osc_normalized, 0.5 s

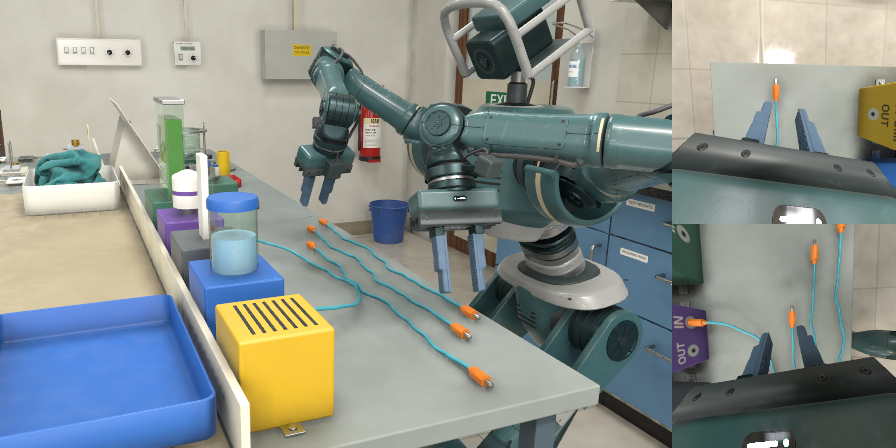R 376 -192 122, 8 -42 -90, -98 -19 0, 35. L 379 372 121, 9 42 -90, 98 -21 0, 34. Base. Camera 823 1032 393, -36 -90 -24, -93 37 1

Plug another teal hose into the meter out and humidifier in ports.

[-0.033, -0.044, -0.327, -0.006, 0.003, -0.268, 0.34, -0.046, 0.075, -0.322, -0.011, 0.003, 0.281, 0.35, 0.000, 0.000, 0.000]
